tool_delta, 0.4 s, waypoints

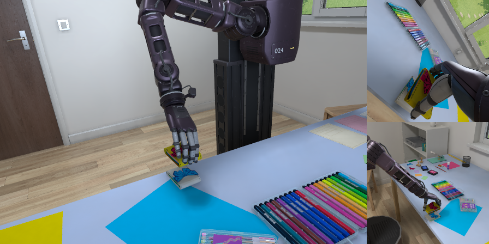R -23 332 583, -14 99 -10, 47 -2 -88, 81, tips 12 -12 103, 18 86 105, 3 86 105, -11 84 102, -23 79 90. Camera 408, -3 40 92, 100 8 0

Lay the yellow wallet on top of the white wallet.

R501496536500500500490t500510502i500494501m500497500r500499500l500500500
